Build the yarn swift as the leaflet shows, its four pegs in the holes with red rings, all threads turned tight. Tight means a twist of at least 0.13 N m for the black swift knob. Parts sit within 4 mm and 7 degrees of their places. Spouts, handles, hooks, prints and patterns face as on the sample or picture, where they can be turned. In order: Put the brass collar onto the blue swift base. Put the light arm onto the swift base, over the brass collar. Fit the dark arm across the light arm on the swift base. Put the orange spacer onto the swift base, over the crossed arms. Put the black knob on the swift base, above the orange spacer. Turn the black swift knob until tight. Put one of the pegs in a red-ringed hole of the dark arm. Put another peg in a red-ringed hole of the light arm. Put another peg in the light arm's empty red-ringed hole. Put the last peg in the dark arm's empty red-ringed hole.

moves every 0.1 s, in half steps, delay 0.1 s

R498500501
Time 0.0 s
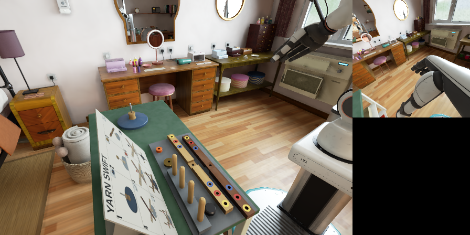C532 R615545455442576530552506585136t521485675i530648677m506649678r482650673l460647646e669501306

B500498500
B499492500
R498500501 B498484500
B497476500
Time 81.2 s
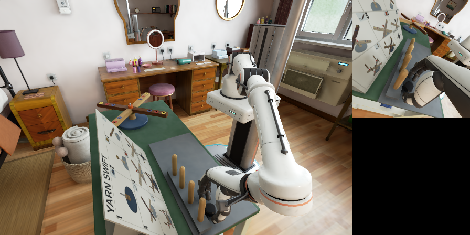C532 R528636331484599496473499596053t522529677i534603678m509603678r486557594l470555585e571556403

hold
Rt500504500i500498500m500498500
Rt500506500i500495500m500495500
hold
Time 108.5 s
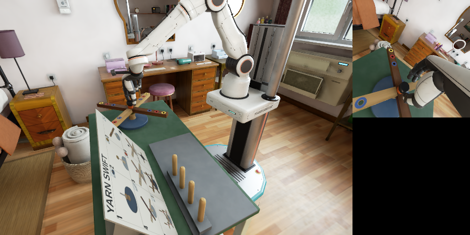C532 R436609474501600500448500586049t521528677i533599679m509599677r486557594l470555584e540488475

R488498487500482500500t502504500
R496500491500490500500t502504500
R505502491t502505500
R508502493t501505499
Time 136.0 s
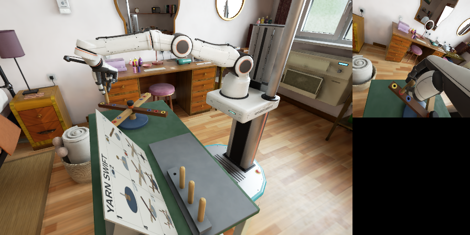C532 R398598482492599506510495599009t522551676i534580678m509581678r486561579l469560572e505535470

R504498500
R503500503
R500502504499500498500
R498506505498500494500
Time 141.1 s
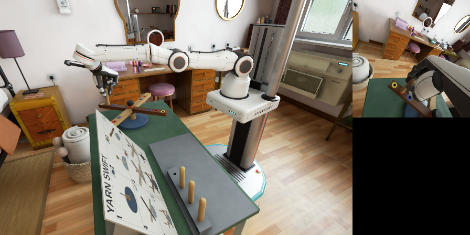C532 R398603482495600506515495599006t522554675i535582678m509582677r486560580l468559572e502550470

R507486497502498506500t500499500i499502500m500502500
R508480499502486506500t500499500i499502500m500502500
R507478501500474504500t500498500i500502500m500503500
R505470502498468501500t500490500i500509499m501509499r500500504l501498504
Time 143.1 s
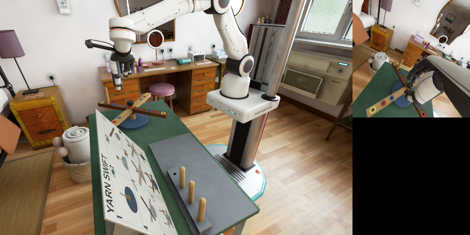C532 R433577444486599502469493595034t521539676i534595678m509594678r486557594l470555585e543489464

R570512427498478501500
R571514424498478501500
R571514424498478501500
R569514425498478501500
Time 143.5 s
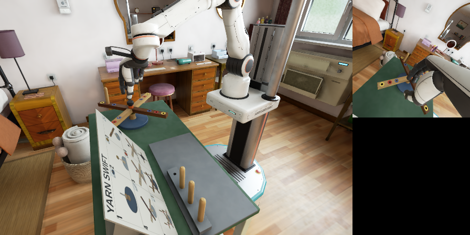C532 R448579426484599499454493588034t521539676i534595678m509594678r486557594l470555585e554485463

R570516427498478501500
R569518425496478501500
R569520425496476501500
R570520427498478501500
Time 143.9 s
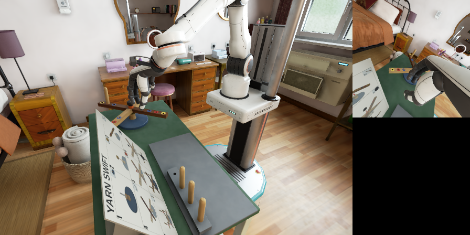C532 R463583409482598496440492579034t521539676i534595678m509594678r486557594l470555585e561482461

R570518427498478501500
R568520428496478501500
R568522428496478500500
R568522428497478499500
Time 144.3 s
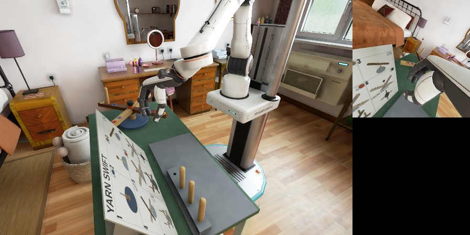C532 R478588392481598492427491568034t521539676i534595678m509594678r486557594l470555585e567482457

R567524426498480501500
R567526426498484501500
R567526426497488499500
R564526429
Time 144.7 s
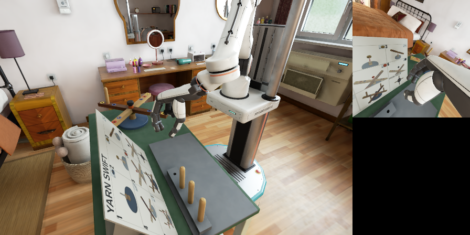C532 R493594376482598490418491557034t521539676i534595678m509594678r486557594l470555585e570484451

R560528435497498499500
R552528442497498499500
R542526453
R528522467
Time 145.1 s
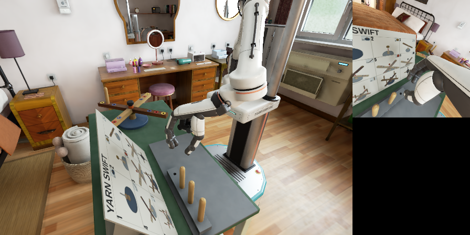C532 R506600361482598488417491555034t521539676i534595678m509594678r486557594l470555585e573489441

R519518482
R509510494
hold
R501498502
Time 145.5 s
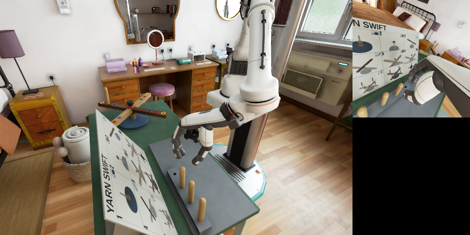C532 R511604355482598488417492555034t521539676i534595678m509594678r486557594l470555585e574493437

hold
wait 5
R500498504
R498498505
hold
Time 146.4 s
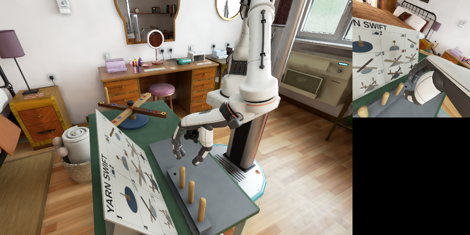C532 R511605355483598488417492555034t521539676i534595678m509594678r486557594l470555585e574492437

hold
hold
R494514496502498499500
R486532491504494499500
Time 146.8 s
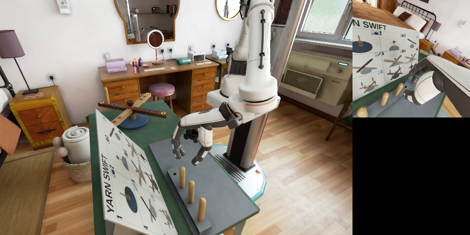C532 R510605355483598488416492554034t521539676i534595678m509594678r486557594l470555585e574492437

R482542488504494499500
R484538487502496499500
R487532488502496499500
R493524492
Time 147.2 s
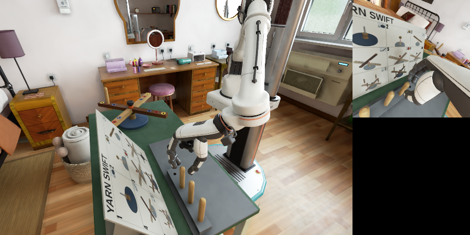C532 R507614352484598490414492551034t521539676i534595678m509594678r486557594l470555585e571497432

R497514497
R500504500
hold
hold
Rt500504500i500496500m500495500
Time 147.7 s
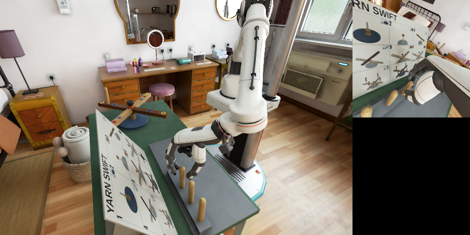C532 R506617351485598490414491550034t521539676i534595678m509594678r486557594l470555585e570500429

hold
Rt500504500i500495500m500495500
Rt500503500i500495500m500495500
Rt500503500i500495500m500495500
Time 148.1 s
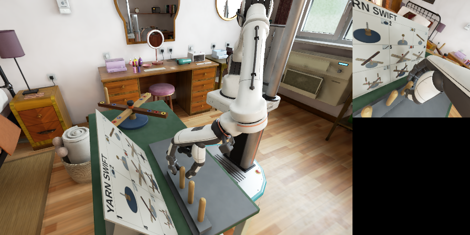C532 R506617351485598490414492550025t521543676i534589678m509589678r486557594l470555585e570500429

Rt500503500i500495500m500495500
Rt500504500i500495500m500495500
Rt500504500i500495500m500495500
Rt500504500i500495500m500494500
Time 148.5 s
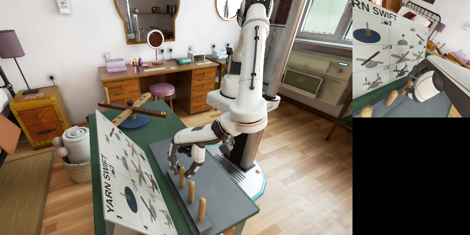C532 R506617351485598490414492550013t522548677i534582678m509581678r486557594l470555585e570500429

Rt500499500i500499500m500494500
Rt500504499i499498499m500498499r500500499l501500499
Rt501510497i499497498m499498497r500500496l501501497
Ri499497499l501501496
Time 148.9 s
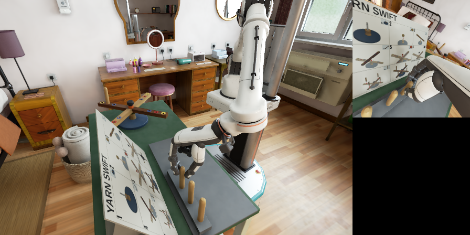C532 R506617351485598490414492550012t522547677i534581678m509579678r486557593l470555584e570500429

Rr500500496l501501496
Ri499495499m500497499r500500496l501501496
Rt500508498i499494498r500500496
Rr500501496l500500497
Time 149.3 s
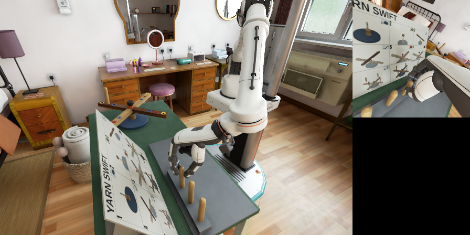C532 R506617351485598490414492550010t522549676i534582678m509579677r486558587l470557579e570500429

Rt500509498m500496499r500501496l500500497
Rt501509498r499501496l500501497
R501488502t502510497r499501496l500501497
R501470502l500501497
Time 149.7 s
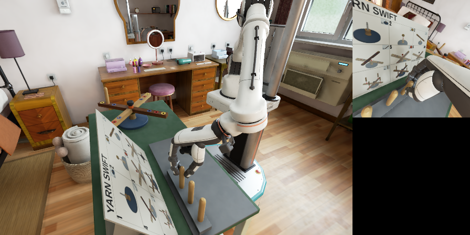C532 R506616351485598490414492550009t521549676i534581678m509579678r486559582l469558574e570500429

R496456512m500496498r500502498l500501498
R492452529i498494498
R481456551t501510497r500502499
R472460576t501512497i498493498
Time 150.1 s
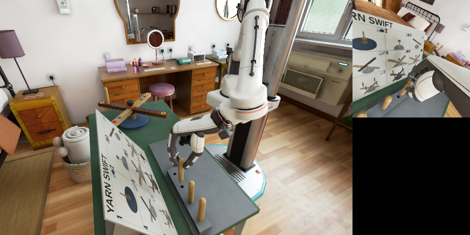C532 R505608355485598490414492550009t521549676i534581678m509579678r486560580l469559572e571496434

R466466593500504500500
R467470600500510500500i499493498
R466474598501516502500m500495498
R466474598501522502500
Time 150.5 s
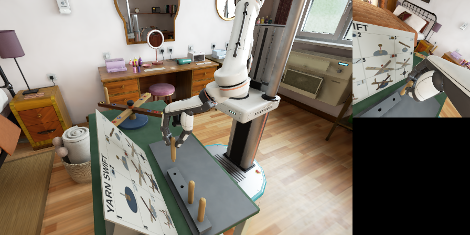C532 R498601374484598490416492554009t521550676i534581678m509579678r486561580l469559572e571486447

R466476598502530499500
R467478595502534499500
R466480593501536502500
R466480593501538502500
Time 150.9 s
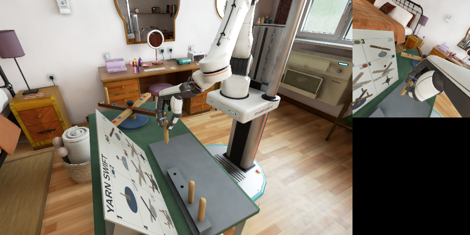C532 R490596395482598493430493571009t521550676i534581678m509579678r486561580l469559572e570482457

R467480595503540501500
R466480593503538501500
R466482593503538501500
R464484594500538500500
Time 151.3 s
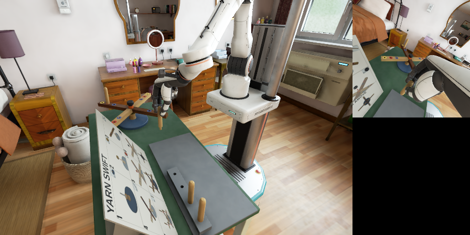C532 R482591418481598499455492589009t521550676i534581678m509579678r486561580l469559572e567480464

R466484593500538500500
R466484593503538501500
R465484591503538501500
R464484592503538501500
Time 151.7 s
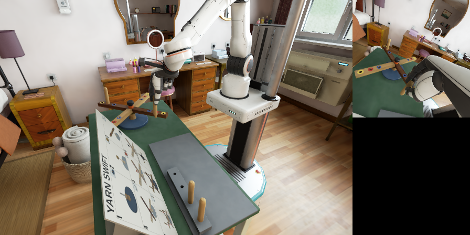C532 R475588435481598503478493597009t521550676i534581678m509579678r486561580l469559572e565479467

R464486594503538501500
R466488593503538501500
R464488594503538501500
R464488594501538502500
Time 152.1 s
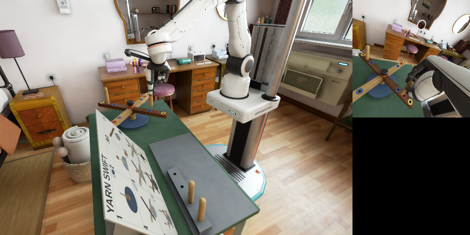C532 R468586456482598508506493600009t521550676i534581678m509579678r486561580l469559572e560480470

R464490594501536502500
R466492598503534501500
R464494598503530501500t503511497
R464496598503524501500
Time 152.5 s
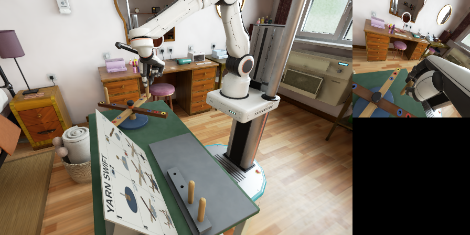C532 R460584477485598513532493595009t521550676i534581678m509579678r486561580l469559572e552482474

R464500598503516501500
R465504596503510501500
R471510585
R476518570
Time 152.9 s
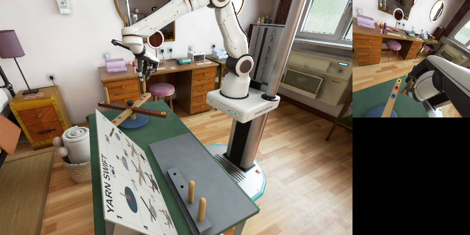C532 R452585498487598515542492590009t522550676i534581678m509579678r486561580l469559572e545485479

R484524547
R491526527
R498520512
R501510504
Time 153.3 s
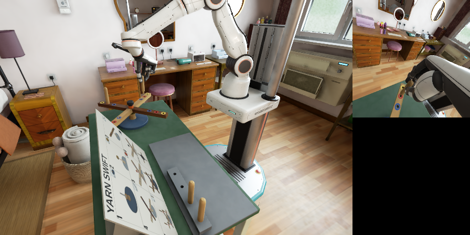C532 R449590507487598515542492590009t522550676i534581678m509579678r486561580l469559572e541487482

hold
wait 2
R502498499
hold
hold
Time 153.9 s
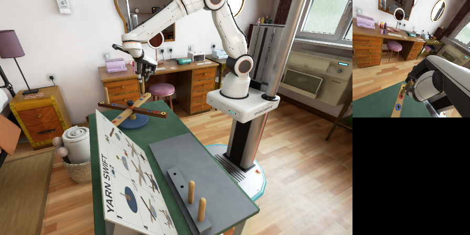C532 R449591507486598515542492590009t522550676i534581678m509579678r486561580l469559572e541487482

Rt501512496m499496498
hold
R504498499
hold
hold
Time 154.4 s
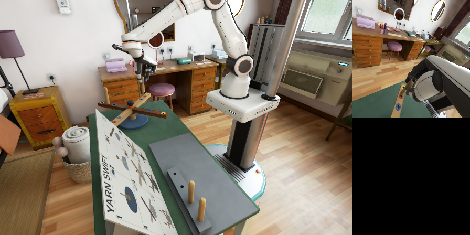C532 R449591507486598515542492590009t521550676i534581678m508578678r486561580l469559572e541487482

hold
R501504497501500497500
R500512496502500495500
R500516496502500495500
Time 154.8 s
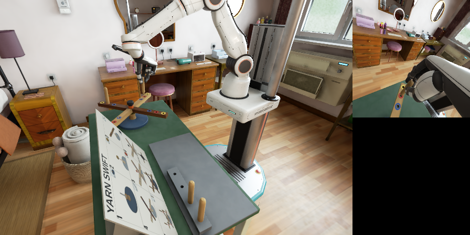C532 R449592506487598516542491590009t521550676i534581678m508578678r486561580l469559572e540487482

R502514499
R503512501t502511497i498492497m500497499
R503510501
R503508503498500501500
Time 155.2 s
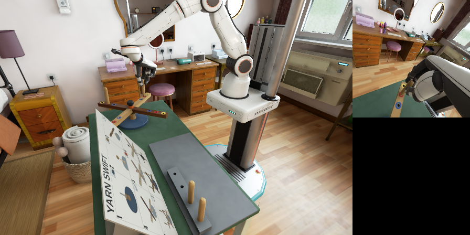C532 R449595506489598517542489590009t521550676i534581678m508578678r486561580l469559572e538489481

R505508507494500502500
R506508509493500503500
R505508507493500503500
R503508503
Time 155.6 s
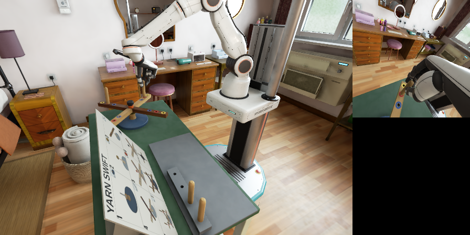C532 R449597507488598513542493590009t521550676i534581678m508578678r486561580l469559572e538488482

R503506501
R503504501
hold
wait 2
R502506499t503520493i497488495m500493497r499500501l501500501
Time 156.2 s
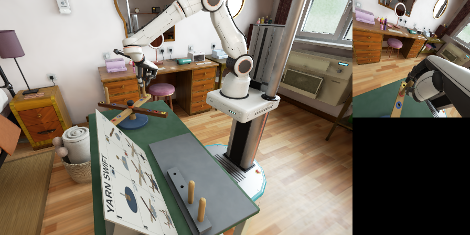C532 R449598508487598512542495591009t521550676i534581678m508578678r486561580l469559572e539488483

R502510499t504532487i496482493m500487494
R502514499t505536485i496480492m499485493
R502514499r500500499
R502514499l500500499
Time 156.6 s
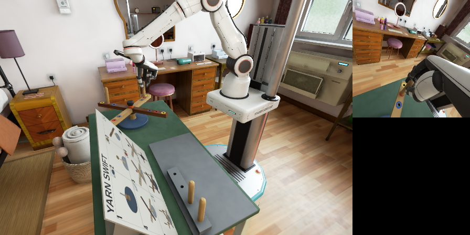C532 R450599508487598512542494591007t521552675i534581678m508578678r485561581l469559573e538488483

R501516497t505533486i495479491m500485492r500501499
R501516497r500501499
R499516498
R500516500
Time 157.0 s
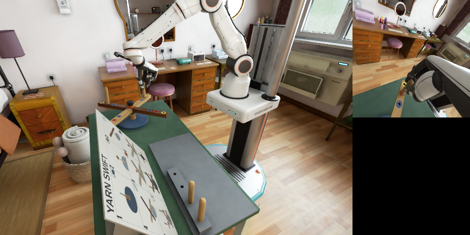C532 R450601507488598512542494590006t521553675i536581678m508578678r486561580l469559572e537489482

R500514500
R502516499
Rt505533486i494482493m499483491
hold
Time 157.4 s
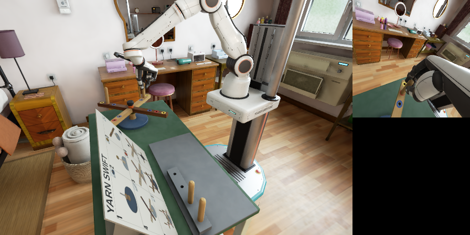C532 R449601507487598512542494591006t521553675i536581678m508578678r486561580l469559572e537489482

hold
R501506497499500498500t502517494i498490496m500491496
R501496497501500497500t500499500i501499500m501500500
R500492496504500499500i501500500m500501500
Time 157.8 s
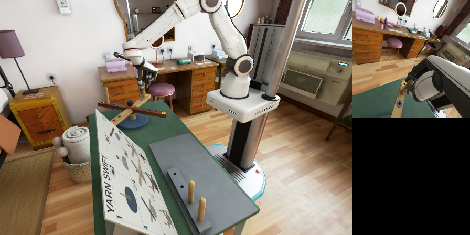C532 R449601507488599512542493591006t521553675i535582678m508578678r486561580l469559572e537490482

R500486494506500500500t500499500i500501500m500502500
R500472496t500499500i499501499m500502500
R502460499t500498500i499502499m500503500
R503450501t500491500i500509499m500512500r500497504l501498504
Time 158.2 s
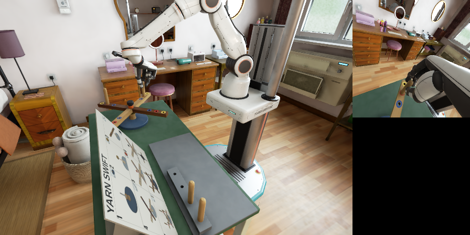C532 R449597506489598516542490590012t520549676i535584678m508581678r486561580l469559572e537490481

R505446496t501487501i499512500m500513500r500496505
R513448473t501492501i499508500r500497509l501498508
R523450445i499502501r500499507l501499506
R533464422i499499500r500500506l500500504
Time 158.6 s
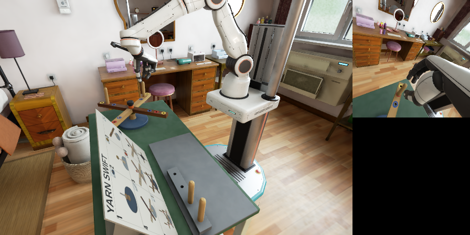C532 R451586502489598515542491590035t521539676i534595678m508594678r486557588l469556579e542486481

R539480409502498499500r500500503l500500502
R541492404502492499500r500500503l500500502
R543496403499486498500l501500502
R543502403497480499500r500500502l501500502
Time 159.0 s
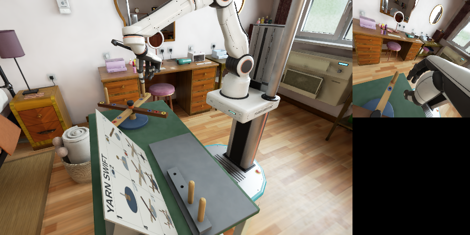C532 R459581483488598516538489592034t521539676i533594678m508594678r486557593l469556583e547484476

R542504401497474499500l501499501
R542504401497468499500
R543506403497466499500
R544508405497466499500
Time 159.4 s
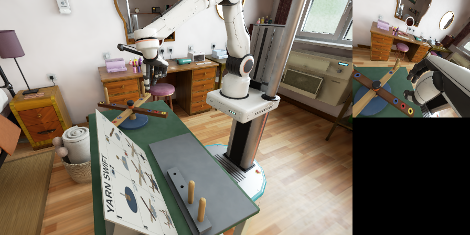C532 R467582461485598513518490598034t521539676i533594678m508594678r486557594l470555584e555482471

R544508405497464499500
R541508404498464501500
R542510406498466501500
R541512404497464499500
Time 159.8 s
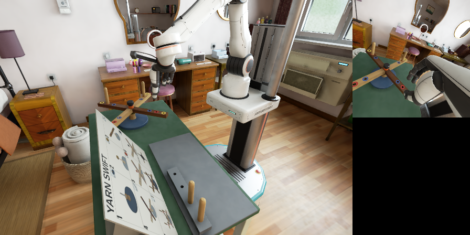C532 R476584439482598509492489599034t521539676i533594678m508594678r486557594l470555584e562480467

R540512406497464499500
R540512406497464499500
R540512406497464499500
R539512405497464499500
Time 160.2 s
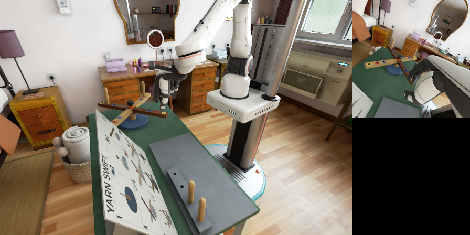C532 R486588415480598503462489592034t521539676i533594678m508594678r486557594l470555584e567481461

R538512407497466499500
R538514407497466499500
R540514406497464499500
R539514405497464499500
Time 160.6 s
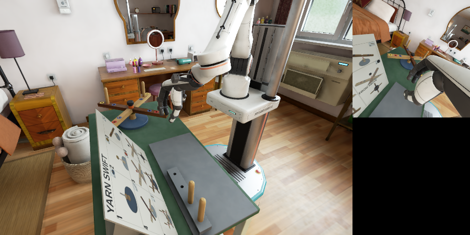C532 R495591394481598498440489579034t521539676i533594678m508594678r486557594l470555584e570483455

R538516407497464499500
R538518407497466499500
R538516407497470499500
R538518405497476499500
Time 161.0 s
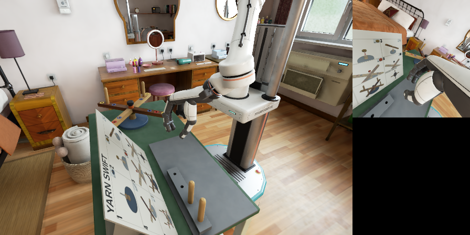C532 R502594375482598494424490564034t521539676i533594678m508594678r486557594l470555584e572485449

R538520405497482499500
R535520409497490499500
R534520413497494499500
R530522425
